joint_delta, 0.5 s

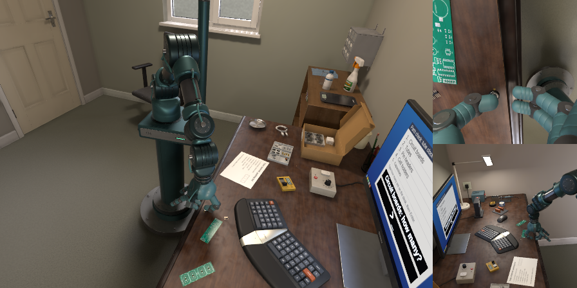R joints -33 50 89 0 41 133, 560 347 3, 0 1 -100, -17 -98 -1, 17, tips 0 -18 127, 35 103 129, 12 17 130, -12 17 131, -35 103 129. Camera 1129 476 699, -81 -13 -57, -21 98 6

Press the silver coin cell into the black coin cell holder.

R499494500501509500503t500498503i500500500m500500500r500500500l500500500
